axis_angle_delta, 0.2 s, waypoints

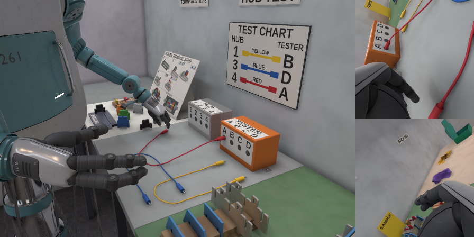R 408 -141 323, 53 84 -10, 83 -54 -10, 96, tips 15 -12 123, 21 106 124, 4 106 125. L 203 537 44, 14 41 -90, -94 33 0, 19, tips 15 -23 124, 15 -71 125, 6 -43 74. Base. Camera 609 -445 512, -30 87 -38, 95 32 -2

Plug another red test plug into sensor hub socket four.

right position: 0.0 0.0 0.0
left position: 0.1 0.0 -1.0; rotation: 0.01 -0.01 1.00 0.5; gripper: 1.4; thumb: 0.1 -0.4 0.0; index: 0.0 0.4 0.0; middle: 0.0 -0.1 -0.1
base: 0.0 0.0 0.0
